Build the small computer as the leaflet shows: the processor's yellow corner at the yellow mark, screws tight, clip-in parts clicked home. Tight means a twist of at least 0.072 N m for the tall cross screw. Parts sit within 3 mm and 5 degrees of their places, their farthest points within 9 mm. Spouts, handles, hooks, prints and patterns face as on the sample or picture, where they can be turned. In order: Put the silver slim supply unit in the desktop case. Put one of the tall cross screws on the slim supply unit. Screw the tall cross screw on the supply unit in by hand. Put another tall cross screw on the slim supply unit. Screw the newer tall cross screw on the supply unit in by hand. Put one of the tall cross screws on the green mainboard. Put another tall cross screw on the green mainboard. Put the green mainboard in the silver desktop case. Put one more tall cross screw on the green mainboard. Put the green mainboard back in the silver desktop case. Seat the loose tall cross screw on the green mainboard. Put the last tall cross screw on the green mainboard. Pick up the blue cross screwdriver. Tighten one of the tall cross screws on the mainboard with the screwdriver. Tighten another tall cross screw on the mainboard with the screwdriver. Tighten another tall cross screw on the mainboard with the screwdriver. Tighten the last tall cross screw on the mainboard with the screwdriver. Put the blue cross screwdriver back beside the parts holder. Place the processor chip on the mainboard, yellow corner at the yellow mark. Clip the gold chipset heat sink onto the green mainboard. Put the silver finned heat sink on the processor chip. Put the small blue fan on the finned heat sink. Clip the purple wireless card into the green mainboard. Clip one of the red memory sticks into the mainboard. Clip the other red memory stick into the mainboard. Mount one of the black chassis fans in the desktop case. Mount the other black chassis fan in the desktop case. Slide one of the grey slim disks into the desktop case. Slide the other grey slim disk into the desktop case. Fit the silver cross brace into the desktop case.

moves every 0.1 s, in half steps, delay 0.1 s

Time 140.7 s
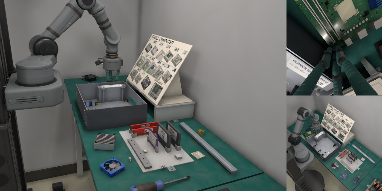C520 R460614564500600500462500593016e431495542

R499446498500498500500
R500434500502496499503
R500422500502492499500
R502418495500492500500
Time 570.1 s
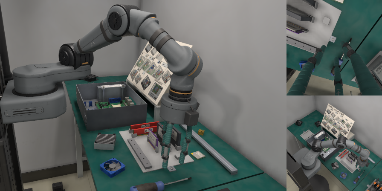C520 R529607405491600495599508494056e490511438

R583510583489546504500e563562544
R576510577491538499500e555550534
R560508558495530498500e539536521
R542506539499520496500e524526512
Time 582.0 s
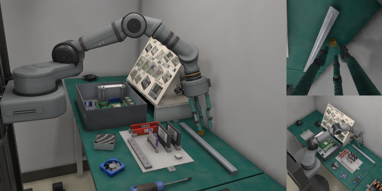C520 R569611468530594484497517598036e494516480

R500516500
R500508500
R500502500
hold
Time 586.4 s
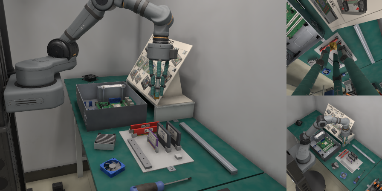C520 R517581482499599485588508546026e463493498

B501566500
B500566500
B499564500
B500559500
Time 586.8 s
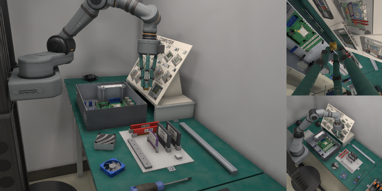C520 R506581508499599485588508546026e452493524

B501552500
B500544500
B500534500
B500523500
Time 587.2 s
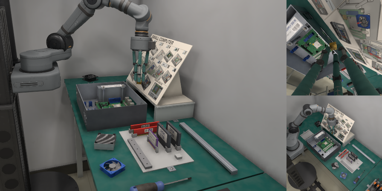C520 R498581528499599485588508546026e443493546

B500512500
hold
hold
hold
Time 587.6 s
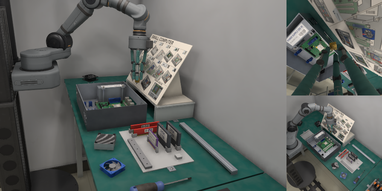C520 R497581532499599485588508546026e441493552

hold
hold
hold
hold
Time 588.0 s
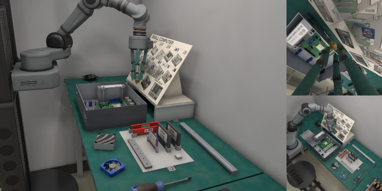C520 R497581532499599485588508546026e441493551

R483506496501512502500
R462514492500528504500
R436522485498544505500
R415530480497558508500
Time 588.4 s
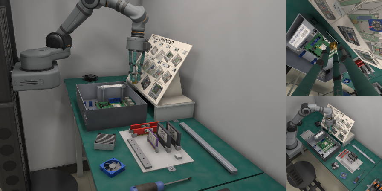C520 R491583531496599485594509534026e440493551

R398534476493570509500
R395538475492574512500
R398544476490574513500
R407550479487570512500
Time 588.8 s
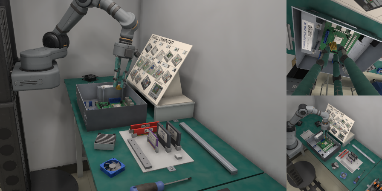C520 R470591526482597486597515483026e433492550

R425550485485558510500
R446550489487546510500
R467548494490534506500
R483542496493524503500
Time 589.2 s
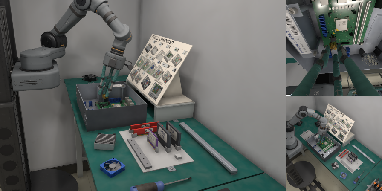C520 R456602523470595487581518445026e433495547

R495522498496512501500
R499506498
R500500500
hold
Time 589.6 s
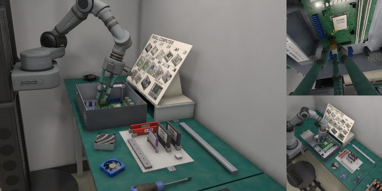C520 R454606522468594487577517438026e436498545

R501502502
R503510503499500496500
R507516506496498495500
R504512505496498495500
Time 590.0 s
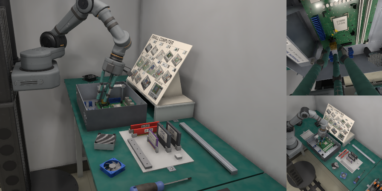C520 R455607523470594486577516438026e435499546

hold
hold
hold
hold
R500500500501500502500
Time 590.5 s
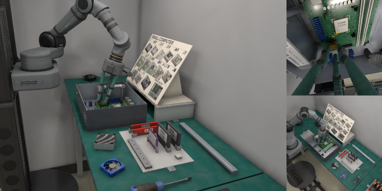C520 R455608523471595485578513438026e435499547

R501504497
R501508497
R500510500
hold
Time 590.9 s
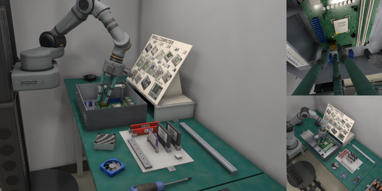C520 R455609523470594485577514438026e436500546

hold
R500504500
hold
R500500500
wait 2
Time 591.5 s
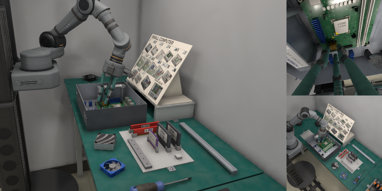C520 R455609523471594485577514438026e436500546

hold
R500500500500500500510
R500500500500500500507
hold
hold
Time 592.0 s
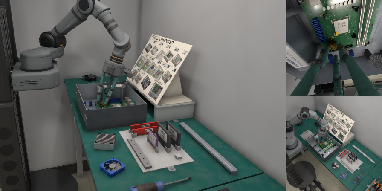C520 R455610523471594485577514438034e436500546

hold
hold
R500492500501500497500
R500488500502500495474
R502492499506498489500
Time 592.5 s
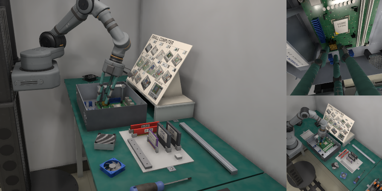C520 R456609523472595485578513439033e435500546

R504498500511498480500
R504504500515498472500
R504504500517498467500
R504502500514498471500
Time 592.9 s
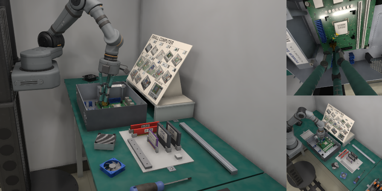C520 R456609523487599494580507441007e428496544

R504502499509500479500
R504502499504500490500
hold
hold
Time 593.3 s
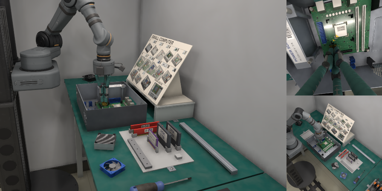C520 R457609523500600500581500441005e421493541

hold
R501502502
R500506500
R500510500
R500512500
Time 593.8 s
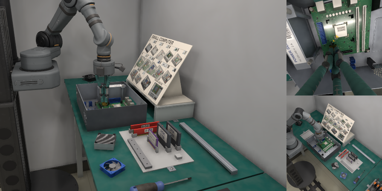C520 R457610523500600500581500441005e421493541

R498512501
R498514501
R498518501
R498522501
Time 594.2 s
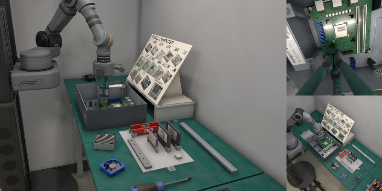C520 R457611523501600500581499441003e422494541

R498526501
R498530501
R498532501
R502502499
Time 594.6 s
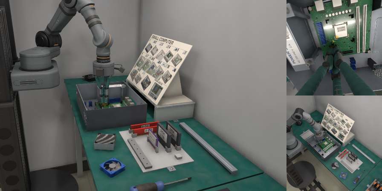C520 R457611523501600500581499441003e422494541

hold
hold
hold
hold
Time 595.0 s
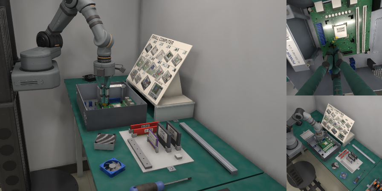C520 R458611523500600500581500441005e422494541

hold
R496488501501500502510
R496474500501498502500
R500462485500492500500
